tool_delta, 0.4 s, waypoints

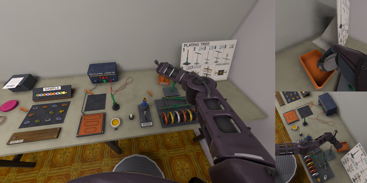R 203 514 570, -15 91 39, 93 0 36, 0, tips 13 34 104, 14 44 105, 5 37 57, -8 35 51, -18 34 46. Base. Head 7 51. Camera 561, 0 78 63, 100 0 0

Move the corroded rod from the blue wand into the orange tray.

R505498528500504499501t499502501i500498501m500500506r500499505l501499504 B500500500
